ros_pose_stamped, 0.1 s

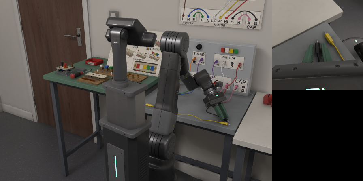R 425 -136 18, -22 -67 -71, -95 30 0, 21. Base. Camera -795 -580 671, 71 59 -38, 63 -78 -2
pose: {position: {x: 0.4254, y: -0.1362, z: 0.0185}, orientation: {x: 0.546, y: -0.746, z: 0.224, w: 0.309}}
gripper: {position: 0.0213}
base: {forward: 0.0000, left: 0.0000, turn_left: 0.000}

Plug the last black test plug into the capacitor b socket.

pose: {position: {x: 0.4259, y: -0.1362, z: 0.0188}, orientation: {x: 0.546, y: -0.746, z: 0.224, w: 0.309}}
gripper: {position: 0.0003}
base: {forward: 0.0001, left: 0.0000, turn_left: 0.000}
